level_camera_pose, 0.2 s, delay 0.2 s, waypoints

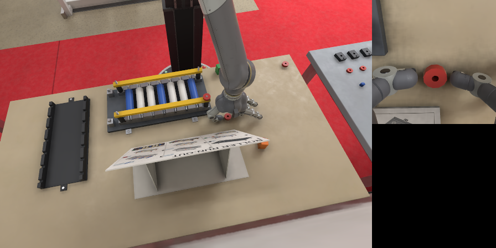R 150 739 391, 6 100 1, 98 -6 17, 40, tips 0 -33 158, 30 125 156, 0 30 160, -30 125 157. Base. Camera 1594, -3 90 44, 100 3 0
R538685348506600501598494517040t500500500i500500500m500500500r500500500 B500500500

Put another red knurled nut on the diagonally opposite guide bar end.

R538685348505600501598495516025t500507500i500499501m500493499r500499501
